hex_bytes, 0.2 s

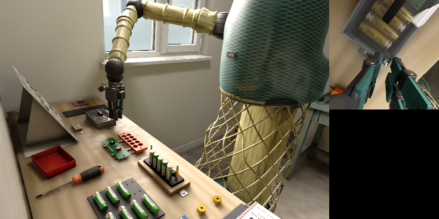R -216 424 933, -1 100 0, 50 1 86, 18. Base. Camera 484, 2 38 93, 100 -6 0

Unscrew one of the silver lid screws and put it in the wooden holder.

8127B98047FC7FDD01D7E800800800
